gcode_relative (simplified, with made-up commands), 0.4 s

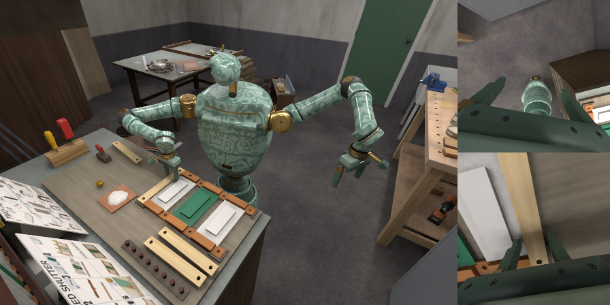R 351 -221 52, 1 0 -100, -25 -97 -1, 52. L 283 537 218, 0 0 -100, 70 -71 0, 110. Base. Camera 1039 313 827, -75 -26 -61, -34 94 1

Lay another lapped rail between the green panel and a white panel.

T1 G91 G1 X-0.5 Y0.2 Z35.6 A0.0 B0.5 C0.0 S52.3
